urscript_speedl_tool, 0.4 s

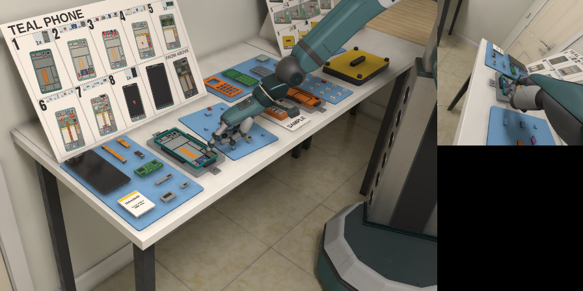R 76 676 953, -12 99 -3, -96 -13 -26, 0, tips 33 78 94, 29 109 122, 5 40 64. Base. Camera 1507, 4 58 81, 100 -7 0

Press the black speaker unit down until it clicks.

speedl(in_tool([-0.006, -0.017, 0.029, 0.00, 0.00, 0.01]), a=5)
rq_move(255)
set_thumb([0.000, 0.000, 0.000])
set_index([0.000, 0.000, 0.000])
set_middle([0.000, 0.000, 0.000])
set_base([0.000, 0.000, 0.000])
